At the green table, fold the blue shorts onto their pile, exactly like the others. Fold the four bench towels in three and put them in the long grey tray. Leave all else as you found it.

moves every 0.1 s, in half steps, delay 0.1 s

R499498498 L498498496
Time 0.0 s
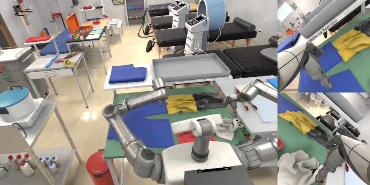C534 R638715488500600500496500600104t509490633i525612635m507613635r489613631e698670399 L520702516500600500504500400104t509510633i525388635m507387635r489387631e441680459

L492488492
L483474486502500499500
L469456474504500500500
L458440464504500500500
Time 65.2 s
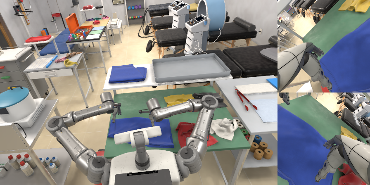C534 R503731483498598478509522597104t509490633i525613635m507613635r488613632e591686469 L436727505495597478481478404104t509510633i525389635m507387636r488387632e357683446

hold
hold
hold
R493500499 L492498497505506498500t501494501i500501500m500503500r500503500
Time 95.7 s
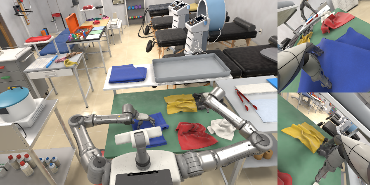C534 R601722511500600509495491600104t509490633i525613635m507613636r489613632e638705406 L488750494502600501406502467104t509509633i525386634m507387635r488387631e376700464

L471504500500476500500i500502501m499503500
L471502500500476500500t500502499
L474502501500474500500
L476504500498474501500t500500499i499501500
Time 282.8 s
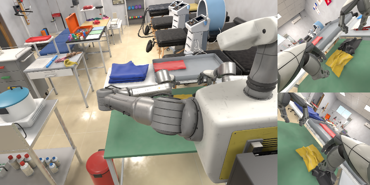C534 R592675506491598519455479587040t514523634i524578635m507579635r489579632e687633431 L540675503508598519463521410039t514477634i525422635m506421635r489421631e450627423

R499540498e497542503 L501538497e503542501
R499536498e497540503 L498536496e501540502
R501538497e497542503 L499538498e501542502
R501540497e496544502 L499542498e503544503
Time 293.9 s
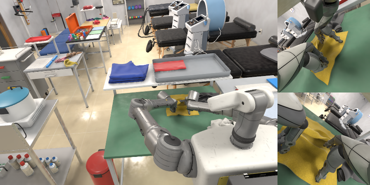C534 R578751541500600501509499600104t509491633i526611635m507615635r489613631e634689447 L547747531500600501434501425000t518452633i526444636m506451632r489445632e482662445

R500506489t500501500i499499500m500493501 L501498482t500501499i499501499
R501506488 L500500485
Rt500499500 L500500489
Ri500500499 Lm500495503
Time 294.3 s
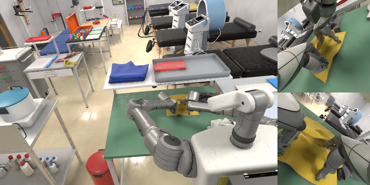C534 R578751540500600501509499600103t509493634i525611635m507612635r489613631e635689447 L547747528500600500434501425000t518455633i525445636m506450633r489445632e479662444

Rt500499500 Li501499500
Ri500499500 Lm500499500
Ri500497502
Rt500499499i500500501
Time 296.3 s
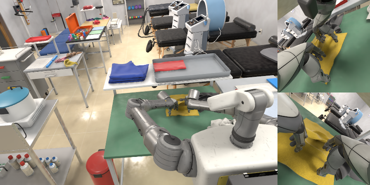C534 R578746539500600500509500600075t511505634i525597635m506595635r489598631e637686448 L547744528500600500434500425071t511494634i527404637m506409636r489409632e479660444

R509490490497494499500t501518499i500492500m500497499r500497500 L498494496496486502500t500499500
R513490481496492500500t500501500i500499500m500498500 L496496495496484502500e505498502
R515490476496492500500t499497500i500499500r499500500 L495494494497484503500
R518492472496494502500t499492500i500502500r500501500 L492496492499484503500
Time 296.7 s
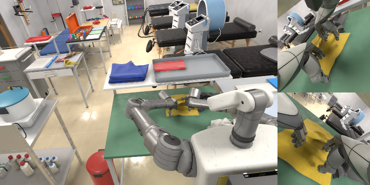C534 R580744536501600497504503600063t512513634i525592635m506593635r489594631e643686448 L546744528499600498442498418071t512493633i525406636m507407635r489406631e478660444

R519494470496494502500 L491496495498482501500t500499501i500501500
R518494468496492500500 L489498494496482502500t500499500
R520494467496492500500 L490496493496484502500t500499500
R521494469496494500500 L490496493496484502500
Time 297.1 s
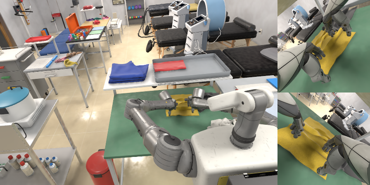C534 R584743530500600495499505600069t512508634i525593635m506593635r489595631e651687445 L544743527498600495454495412069t512492634i525406636m507407635r489406631e477661444

R521494469496494500500e531492495 L490498493496484502500
R517494470496492500500 L491498495498484501500
R518496472496492500500 L493498494499484503500
R514496476496492500500 L493498494497484503500
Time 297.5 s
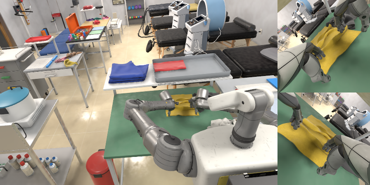C534 R588742524501600493494507600069t512508634i525593635m506593635r489595631e659686444 L541743526498600493464493407069t512492634i525406636m507407635r489406631e476661443

R512496482496494500500 L496496495496484502500
R506498489496494500500 L498498496496486502500
R504500494 L498500496498490501500
R501506497498498501500 L499504498
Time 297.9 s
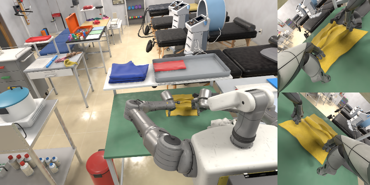C534 R590742521502599490489510599069t512508634i525593635m506593635r489595631e661685443 L541743525498600490475490404069t512492634i525406636m507407635r489406631e477662443

R501512497 L499510498500498500500
R499514498 L501510497
R499510498 L499508498
hold
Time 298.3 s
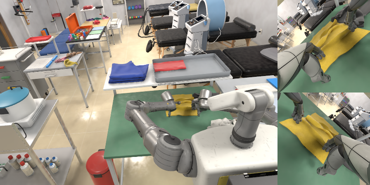C534 R590745521501599489489511599069t512508634i525593635m506593635r489595631e661686443 L541745525498599490476490403069t512492634i525406636m507407635r489406631e477663443

hold
R501498497
hold
hold
R501502497 L501502497
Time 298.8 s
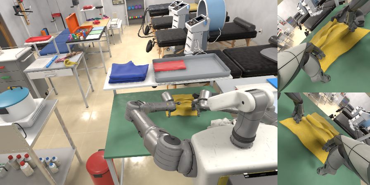C534 R590745521501599489489511599069t512508634i525593635m506593635r489595631e661687442 L541745525498599490476490403069t512492634i525406636m507407635r489406631e477663443

R501506497 L501506497
R499510498 L501510497
R499512498 L499512498
R501516497 L501514497
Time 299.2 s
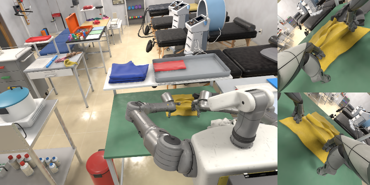C534 R590747521501599489489511599069t512508634i525593635m506593635r489595631e660688442 L540748526498599490477490403069t512492634i525406636m507407635r489406631e478665443

R501516497 L501514497
R499512498 L501512497
R498508496 L499508498
Ri501501500 L498506496e509498505
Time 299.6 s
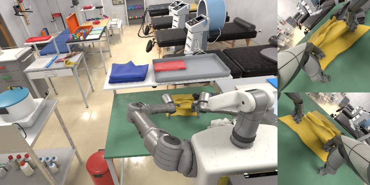C534 R590750521501599490489510599069t512508634i524593635m506593635r489595631e660689441 L541750526498600491476490403069t512492634i525407636m507407635r489406631e479667443

Le509498505
Ri501501500
Rm501501501
hold
R493506490i500502500 L492504488i499499500m500499501
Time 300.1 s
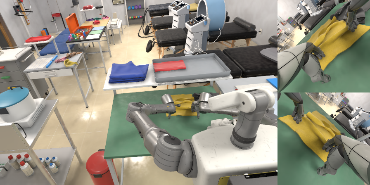C534 R590750521501600490489510599069t512508634i525593635m506593635r489595631e660689441 L541750526498600491476491403069t512492634i525407636m507407635r489406631e479666443

R486506482497498499500 L484504479
R475506469 L474504466498498501500
R471506460496496500500 L470504457
R472506456 L468506453496496502500i500501499
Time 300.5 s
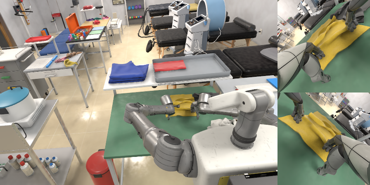C534 R587750517502600491488509599071t512508634i525595635m507594635r489595631e659691441 L537750521498600491477491403070t512492634i524405636m507405636r489406631e472666440

R472506458i501499500 L470506452
R476506456498498501500i501498500e497506499 L473506449i500502500m500501500
R478506455498496501500e501506497 L475504448497498499500
R480506454496496500500 L477504449497496499500m500502500
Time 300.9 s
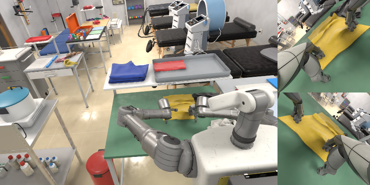C534 R581750509501600491486509599071t512508634i525595635m507595635r489595631e660692440 L532750512498600491479491403070t512492634i524406635m507405635r489406631e462666435

R481504452496496500500 L479504448496496502500
R482506451i499498500 L481504447i501501500e471496480
R485506452496498500500m500499500 L480504445496498502500e471496480
R484504450496496500500 L484504444e473498479
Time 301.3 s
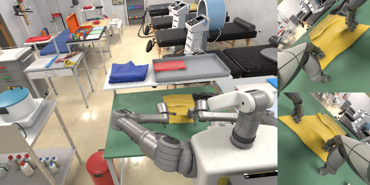C534 R577750500502600491484509598070t512508634i525594635m507595635r489595631e661695438 L527750501498600491481491402069t512492634i525407635m507406635r489406631e455666429

R487504451i500499501 L484504446497496499500m499501500e475502478
R491504460m500499501 L489504455
R495504469497498499500 L493504466
R498506481 L496504480
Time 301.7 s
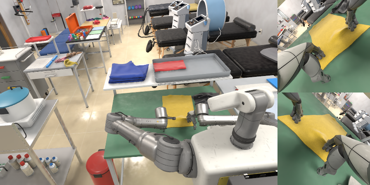C534 R575750491502600491483510598070t512508634i525594636m507594635r489595631e661697436 L525750492499600491483491402069t512492634i525407635m506406635r489406631e450667425

Li499500501m500501501
hold
hold
Ri501499499 Lm501501500
B499500500
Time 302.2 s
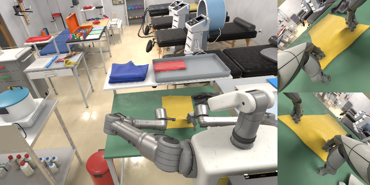C534 R575750490502600491482509598070t512508634i525594636m507594636r489595631e661697436 L524750491499600491483491402069t512492634i525407636m506407635r489406631e449667424

B498500500
Ri500499500 Li500500499 B497500500
B496500500
B494500500
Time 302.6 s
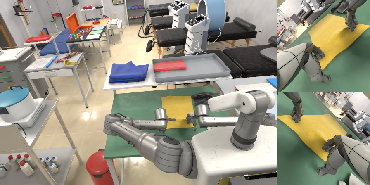C534 R575750489502600491482509598070t512508634i525593635m507594635r489595631e661697435 L524750490499600491483491402069t512492634i525406635m507407635r489406631e449667423

B493501500
Rm500498500 B492501500
B492501500
Ri499499501 Lm500500501 B491500500
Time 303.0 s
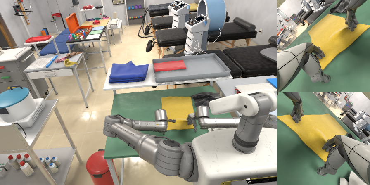C534 R574750486502600491482510598069t512508634i525593635m506593635r489595631e661697432 L524750486499600491483491402069t512492634i525406635m507407635r489406631e449667420

Rm500499500 B490500500
Li500501501 B489501500
B489501500
B489501500
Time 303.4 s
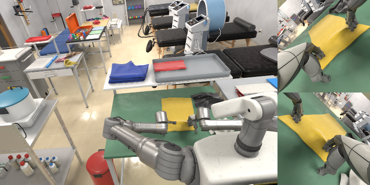C534 R574750481502600491482509598070t512508634i524594636m506593635r489595631e661697427 L524750482499600491483491402070t512492634i525406636m507406636r489406631e449666416

Ri501498500m500500501 Li500502500 B490501500
Lm499502500 B490501500
B490500501
B490500501
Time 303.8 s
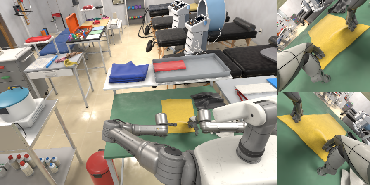C534 R574750477502600491482509598070t512508634i525594636m506594635r489595631e661697423 L524750478499600491483491402069t512492634i525407636m506406635r489406631e449666411

B491500500
B492501500
Rm500499500 Lm501501500 B493501500
Ri500499499 B494500500
